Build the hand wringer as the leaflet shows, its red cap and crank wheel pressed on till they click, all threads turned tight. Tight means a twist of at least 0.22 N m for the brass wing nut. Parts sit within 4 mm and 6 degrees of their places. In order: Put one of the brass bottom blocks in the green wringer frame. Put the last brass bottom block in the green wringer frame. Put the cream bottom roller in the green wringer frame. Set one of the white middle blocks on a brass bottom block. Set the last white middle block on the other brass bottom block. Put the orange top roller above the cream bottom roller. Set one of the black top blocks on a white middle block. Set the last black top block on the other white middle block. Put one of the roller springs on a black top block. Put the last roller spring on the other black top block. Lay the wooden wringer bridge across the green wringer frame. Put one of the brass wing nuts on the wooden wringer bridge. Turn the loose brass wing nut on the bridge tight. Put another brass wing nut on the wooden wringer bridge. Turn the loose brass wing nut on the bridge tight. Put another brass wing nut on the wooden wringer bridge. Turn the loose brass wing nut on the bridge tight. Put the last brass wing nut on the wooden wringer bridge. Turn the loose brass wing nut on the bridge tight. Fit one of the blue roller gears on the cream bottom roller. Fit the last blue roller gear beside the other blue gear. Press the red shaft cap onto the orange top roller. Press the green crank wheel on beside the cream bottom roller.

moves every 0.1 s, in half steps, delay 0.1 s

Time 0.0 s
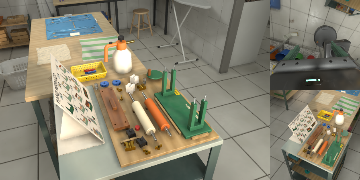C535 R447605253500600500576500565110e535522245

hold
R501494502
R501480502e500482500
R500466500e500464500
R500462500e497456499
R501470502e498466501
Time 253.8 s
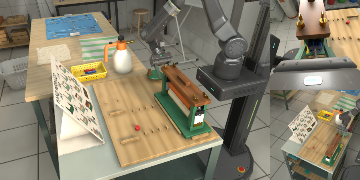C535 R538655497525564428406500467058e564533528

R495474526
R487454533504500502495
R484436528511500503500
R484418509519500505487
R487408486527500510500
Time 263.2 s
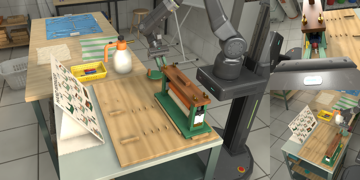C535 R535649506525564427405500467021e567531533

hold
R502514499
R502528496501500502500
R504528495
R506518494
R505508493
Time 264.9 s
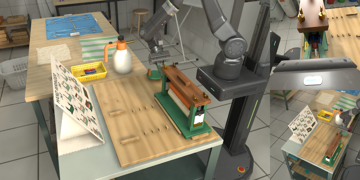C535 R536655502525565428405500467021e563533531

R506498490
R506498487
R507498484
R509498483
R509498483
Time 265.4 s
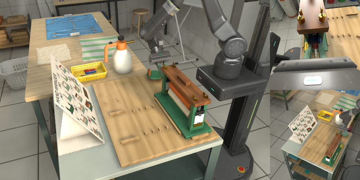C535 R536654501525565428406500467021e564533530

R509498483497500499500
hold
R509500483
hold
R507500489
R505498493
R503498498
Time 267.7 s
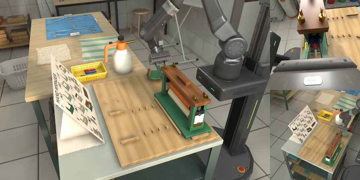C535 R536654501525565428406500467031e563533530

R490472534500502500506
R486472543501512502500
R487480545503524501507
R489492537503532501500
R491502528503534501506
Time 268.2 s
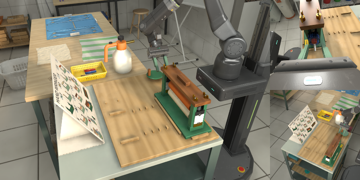C535 R533649510518565427403500475044e568530535

R493510523504536500500
R493512523504536500507
R493512523504536500500
R494512522504536500507
R494510522504536500500
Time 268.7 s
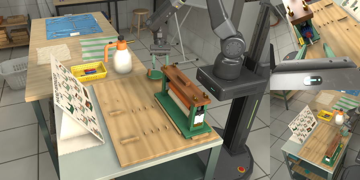C535 R531652517494568427400500509057e573528540

R493510523504536500507
R493512523504536500500
R494512525504536500507
R494512525503536498500
R495510524503536498507
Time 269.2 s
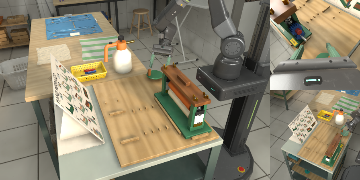C535 R528655524470571436409500542078e577526543

R494510525503536498500
R495512526503536498507
R495512526505536497500
R496510525505536497507
R496510525503536498500
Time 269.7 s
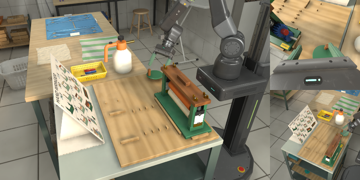C535 R527658530454573449426500567092e579525544

R497512527502536496506
R497514527502536496500
R496514525502536499505
R497522523502532499500
R499532519502526496500
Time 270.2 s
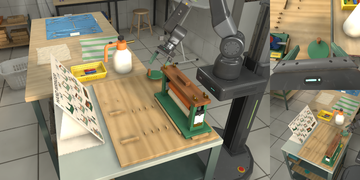C535 R525662538442576469453500588110e580525546

R499538510501514497500
R499536503
R500522500
hold
hold
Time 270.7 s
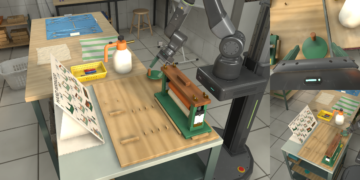C535 R525670541440577479468500595110e571531552

hold
hold
R502510496
R504522495
R503528498
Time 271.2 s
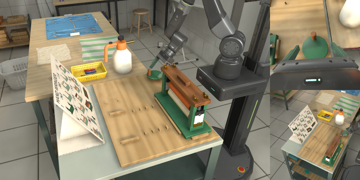C535 R525671541439577479467500595110e570532553

R502524499501500502500
R502514499
hold
hold
R503500498500500500460
R502500499500500500460
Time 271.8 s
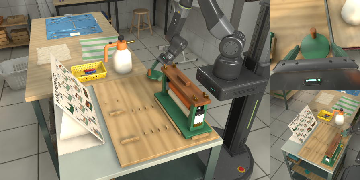C535 R525676541439577479467499595110e565537558

R502498499500500500460
R502498499500500500460
R501494497500500500490
R501474497498500501490
R502454496496502500490
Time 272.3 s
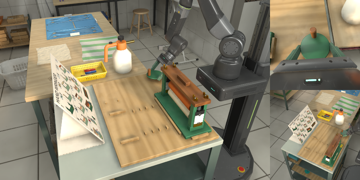C535 R525676541439577479467500595097e565537557

R502456492484506496500
R502468487474510492500
R500480488469512490500
R502486487468512489500
R502490487467512487500
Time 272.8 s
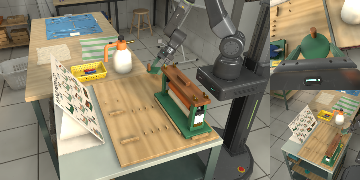C535 R525667539441575470474518595097e573530551

R502490487469514486500
R504492486470514485500
R504492486470512485500
R502490487471512482500
R502490487472510479500
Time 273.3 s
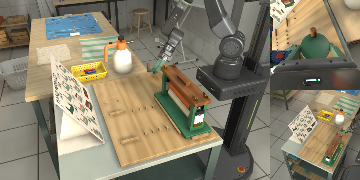C535 R525665535447572455489547587097e573531552

R504490486472510479500
R504490486471510478500
R505490488472508477500
R503490489476506475500
R505492488478508474500
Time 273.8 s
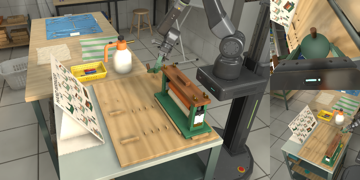C535 R526663533455568442507568573097e571532553

R504492486479508473500
R505494488481506472500
R505496488484506468500
R505498488490508467500
R505498488494506466500
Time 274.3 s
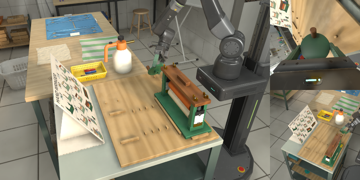C535 R527662529471565430534575556097e567534552

R507498489494506466500
R507498489495506464500
R506498490495508464500
R505498488496508465500
R505498488496508465500
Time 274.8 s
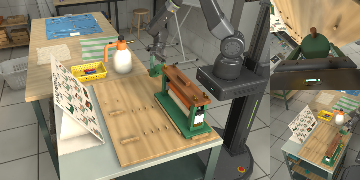C535 R527662527487568428558564550097e564535548

R506498490497508467500
R506498490499510466500
R506498490499510466500
R506498490500510465500
R505498493503508466500
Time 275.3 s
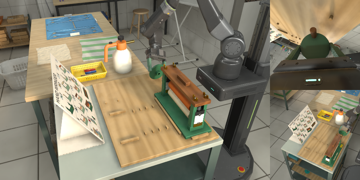C535 R528662524505567426582540542097e560537546

R507498491506508466500
R507498491506508466500
R506498490504508467500
R506502487503508470500
R509512481502506480500
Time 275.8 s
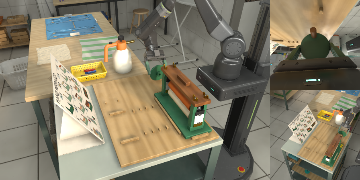C535 R529662522521566428593510536097e556540543

R512518477501502490500
R509512483
hold
hold
hold
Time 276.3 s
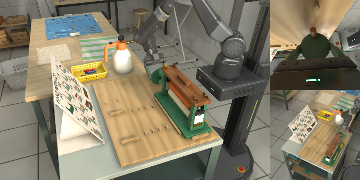C535 R531665518526564428594500533097e552543541

R508500486
R513504474499502503500
R513502474
R510498485500500500500
R507498489
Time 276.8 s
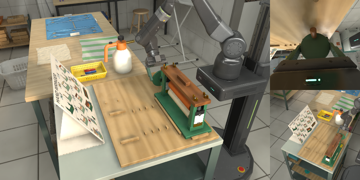C535 R533666514525564428594501533097e553542539

R506498490
R506498490
R506498490
hold
hold
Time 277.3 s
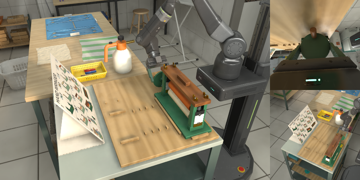C535 R533666511525564428594500533097e553542537

hold
R505498493
R507498484
R508496482
R508496486
R508498486
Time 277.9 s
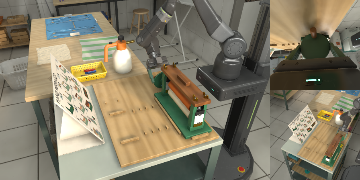C535 R534666509525564428594500533097e553542535

R509498483
R508498482
hold
R509498483
hold
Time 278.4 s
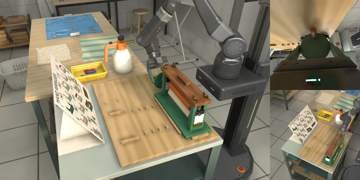C535 R534666509525565428594500533097e553541535

hold
R506498487
R505498493
R503498498
R502498503
R501498506
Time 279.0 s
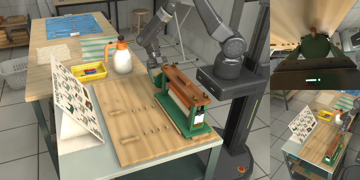C535 R534666509525565428594500533097e553541535

R499498510
R499498510
hold
hold
R502498499
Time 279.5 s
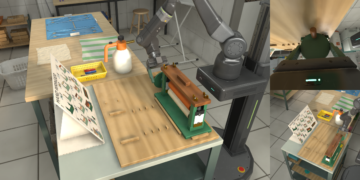C535 R534666509525565428594500533097e553542536

R504498495
R503498494
R504498495498500501512
hold
hold
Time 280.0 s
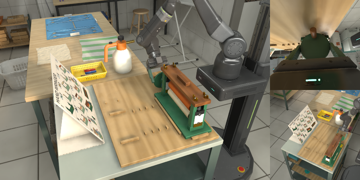C535 R534666509525565428594501533097e553541536

hold
R503496501
R496486514
R491470528502502499500
R488454539505500501500
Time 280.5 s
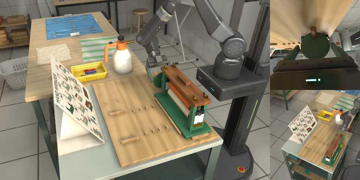C535 R534665510525564428594501533109e554541536

R488440542512500505500
R488432535521500508500
R492430526529500511500
R495432519529500511500
R497438518527500510500
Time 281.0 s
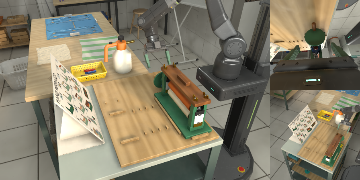C535 R530647520520578440594500533109e570529535

R496452514523500507500
R498468508515500505500
R500484504506500503500
R501494502
hold
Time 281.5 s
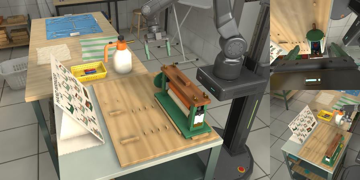C535 R529638523516586452595501533109e584522531

hold
hold
hold
hold
hold
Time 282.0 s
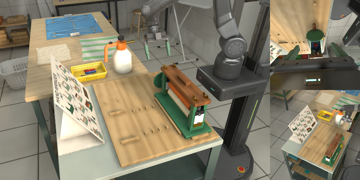C535 R529638523516586452594500533109e584522531

hold
hold
hold
hold
hold
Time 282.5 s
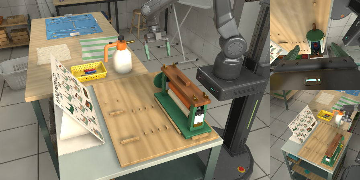C535 R529638523516586452594500533109e584522531

done
